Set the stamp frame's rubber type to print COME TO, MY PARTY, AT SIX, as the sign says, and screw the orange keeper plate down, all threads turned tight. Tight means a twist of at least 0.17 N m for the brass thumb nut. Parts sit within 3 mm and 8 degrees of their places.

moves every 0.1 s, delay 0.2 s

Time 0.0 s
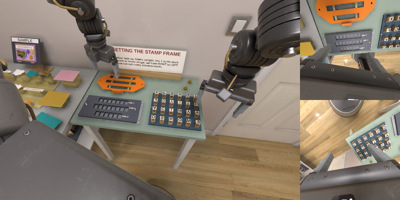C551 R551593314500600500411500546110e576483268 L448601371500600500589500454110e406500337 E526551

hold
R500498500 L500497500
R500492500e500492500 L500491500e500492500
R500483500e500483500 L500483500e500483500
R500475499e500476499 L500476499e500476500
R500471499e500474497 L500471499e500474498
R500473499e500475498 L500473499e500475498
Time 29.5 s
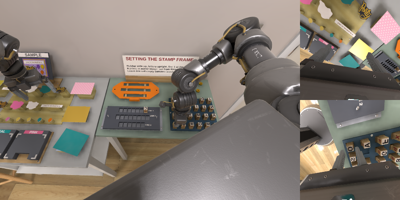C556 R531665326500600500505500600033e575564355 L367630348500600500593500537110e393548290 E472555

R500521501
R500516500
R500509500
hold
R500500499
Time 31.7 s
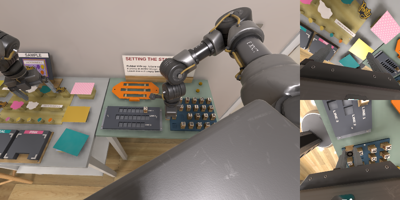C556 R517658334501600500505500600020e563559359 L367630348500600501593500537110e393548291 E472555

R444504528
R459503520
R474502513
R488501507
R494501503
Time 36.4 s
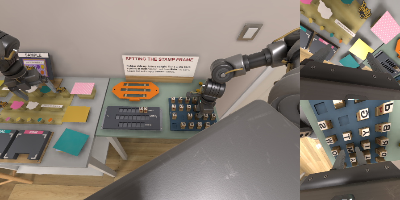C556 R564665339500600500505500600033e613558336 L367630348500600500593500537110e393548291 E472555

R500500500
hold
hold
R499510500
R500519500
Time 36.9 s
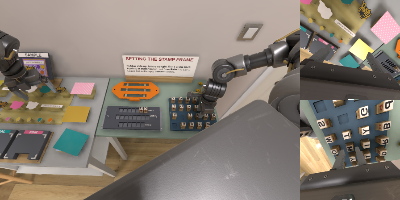C556 R565665339500600500505500600033e613558335 L367630348500600500593500537110e393548290 E472555

R500521500
R500516500
R500509499
hold
hold
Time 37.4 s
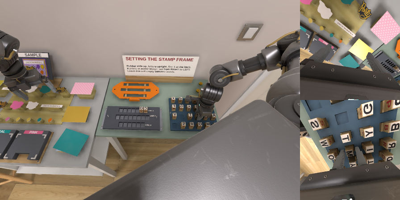C556 R564673339501600500505500600033e611562337 L367630348500600500593500537110e393548290 E472555

R500499500500500500467
hold
hold
hold
hold
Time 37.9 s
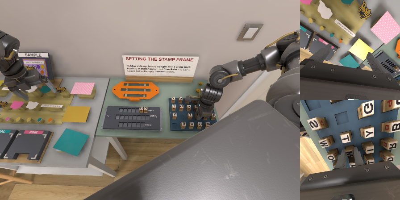C556 R565673339500600500505500600020e611562337 L367630348500600500593500537110e393548290 E472555

hold
R499491500
R498480500
R493464501
R484456501
R463468504500500500500
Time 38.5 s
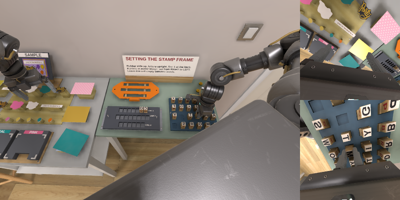C556 R564668339500600500505500600020e612561336 L367630348500600500593500537110e393548290 E472555

R444487507e449498537 L499500500
R432500510e432502543
R431503510e429502537
R432504508
R432503507
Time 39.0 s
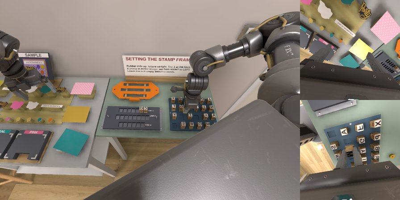C556 R541658342500600500505500600020e596557348 L367630348500600500593500537110e393548290 E472555

R432502507
R432502508
R432503509
R432503508
R436502507
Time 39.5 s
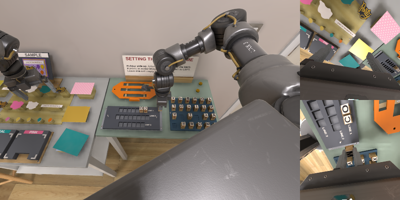C556 R508659347501600500505500600020e562560359 L367630348500600500593500537110e393548291 E472555

R443502507
R459501505
R476501503
R488500502
R494500501
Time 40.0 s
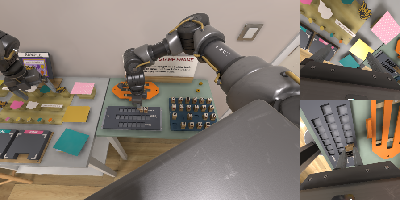C556 R481661351501600500505500600020e535562358 L368630348500600500593500537110e393548291 E472555

R497500500
hold
hold
hold
hold
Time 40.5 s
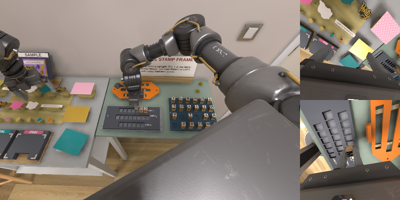C556 R478661351500600500505500600020e531563357 L367630348500600500593500537110e393548290 E472555

R501510500
R501519500e498509498
R501522500
R500517501
R500513500
R500510499
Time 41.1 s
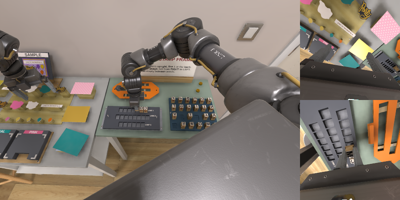C556 R478667351500600500505500600020e530566356 L367629348500600500593500537110e393548290 E472555

R500508500
R500508500
hold
hold
hold
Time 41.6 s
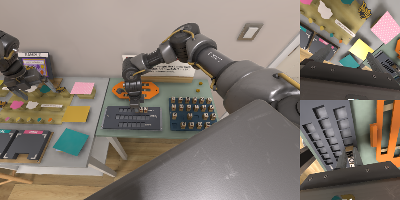C556 R478672351500600500505500600020e529569355 L367629348500600500593500537110e393548290 E472555

R500500500500500500513
hold
hold
hold
hold
hold
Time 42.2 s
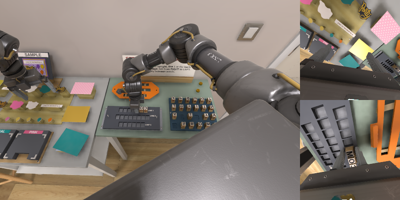C556 R478672351500600500505500600033e529569355 L367629348500600500593500537110e393548290 E472555

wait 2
R500490500
R503480499
R518474496
R537477491
R555485487
R565495485
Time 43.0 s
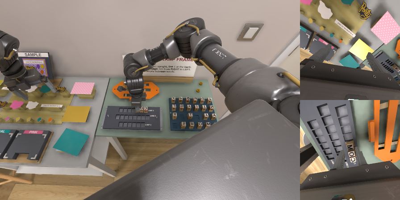C556 R485664350500600500505500600033e537564358 L368630348500600500593500537110e393548291 E472555

R570501484
R569503484
R569502483e565497493
R568502483
R569501484
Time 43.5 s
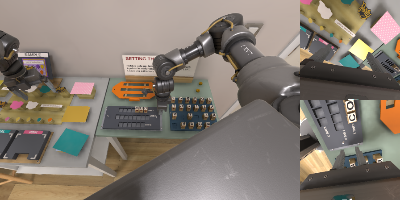C556 R518663341500600500505500600033e568563357 L367629348500600500593500537110e393548290 E472555

R569502484
R569502484
R569502483
R568502484
R568502483
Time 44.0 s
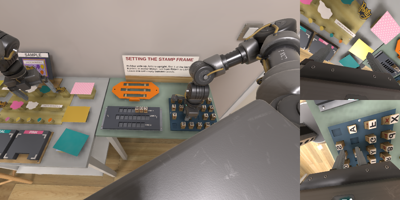C556 R552664333500600500505500600033e603561343 L367630348500600500593500537110e393548290 E472555

R565501484
R560501485
R544501490
R528501493
R514500498
